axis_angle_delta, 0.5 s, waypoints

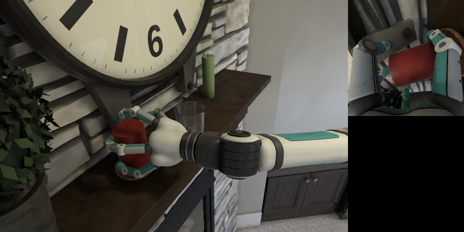R 888 -12 1679, 86 -51 -8, 46 83 -30, 104, tips 0 -58 146, 74 -26 148, 38 56 147, -32 45 146, -43 -14 146. Camera 781 433 1989, -1 -85 -52, -99 7 -10

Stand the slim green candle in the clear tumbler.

position: -0.1 0.0 0.1; gripper: 14.4; thumb: 0.0 -2.1 0.0; index: 1.1 -0.2 -0.1; middle: 1.4 1.5 0.0; ring: -1.4 1.9 0.0; little: -3.1 -1.0 0.1
